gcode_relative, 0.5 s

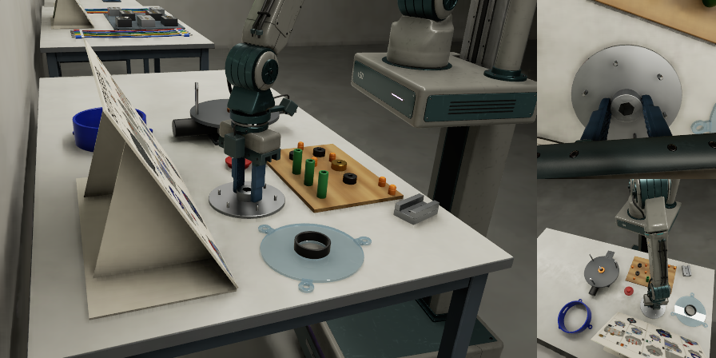R 539 302 21, 0 0 -100, -50 87 -1, 37. Base. Camera 724 1112 431, -24 -87 -42, -97 25 4

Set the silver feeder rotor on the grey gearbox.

G91 G1 X-2.4 Y-47.4 Z68.9 A0.0 B0.0 C0.0 S27.2
